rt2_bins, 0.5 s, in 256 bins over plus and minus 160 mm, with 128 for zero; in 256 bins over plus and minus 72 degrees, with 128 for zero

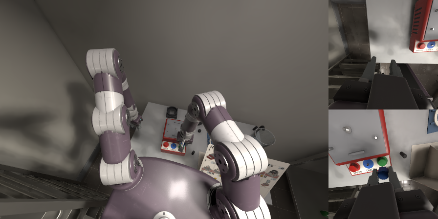R 342 -15 155, 1 -1 -100, 7 -100 1, 29. L 333 301 251, 0 0 -100, -16 -99 0, 39. Base. Camera 13 22 965, 57 16 -81, 28 -96 0

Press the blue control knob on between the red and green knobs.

0 126 170 89 128 128 130 254 128 128 128 128 128 128 148 128 128 128
